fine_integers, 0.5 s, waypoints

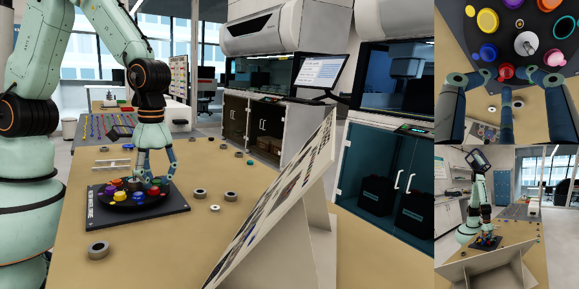R 180 -333 65, 1 -1 -100, 89 46 0, 32, tips 0 -24 146, 21 12 146, -21 12 146. Base. Camera -86 -878 328, 63 73 -27, 76 -65 4
18023,-33277,6550,16276,26757,-36,3176,0,-2401,14630,2050,1223,14633,-2059,1186,14619,0,0,0

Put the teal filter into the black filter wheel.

36398,-30776,7701,15643,27198,-13,3744,0,-2698,14628,2307,1305,14629,-2316,1363,14615,-1,1,-3
